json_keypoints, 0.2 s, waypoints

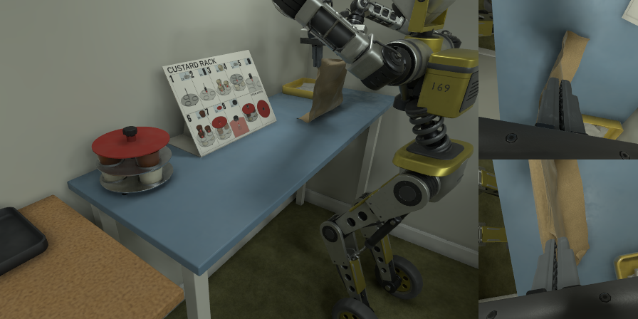R 393 -166 234, -9 46 -88, 98 18 0, 2. L 346 86 239, 4 -20 -98, 98 18 0, 2. Base. Camera -348 1077 463, 66 -59 -46, -66 -75 0
{"right": {"points": [403.3, -221.6, 339.6, 381.9, -168.3, 233.7, 403.4, -164.3, 233.6]}, "left": {"points": [341.8, 110.2, 356.1, 357.1, 87.7, 238.7, 335.6, 83.8, 238.7]}, "base": [0.0, 0.0, 0.000]}

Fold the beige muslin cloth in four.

{"right": {"points": [379.5, -229.4, 313.1, 358.4, -173.2, 208.7, 378.0, -169.5, 208.6]}, "left": {"points": [317.5, 106.4, 330.8, 334.2, 83.0, 213.6, 309.5, 78.5, 213.7]}, "base": [0.2, 0.0, 0.000]}
